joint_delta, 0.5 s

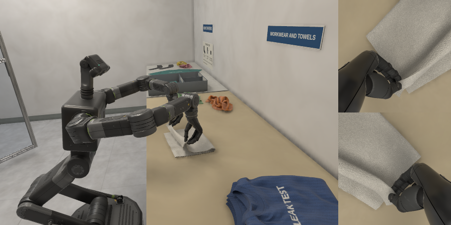R joints 116 30 -101 76 101 -86 34, 560 -157 883, -53 -11 -84, 82 16 -54, 0, tips 15 43 123, 16 60 126, 4 55 126, -13 50 122, -27 52 110. L joints 109 28 -91 90 92 -91 66, 510 87 870, -52 -3 -85, -85 -5 52, 0, tips 15 -39 125, 21 -54 126, 5 -54 126, -12 -47 121, -28 -49 109. Torso joints 163. Base. Camera 389 -1172 1458, 8 92 -37, 99 -11 -6

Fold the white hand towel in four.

R508506487516523483517499t504529485i503478491m501489494r500500500l500500500 L497501506505522486505500t505464480i499521490m500511495r500500500l500500500 B500500500
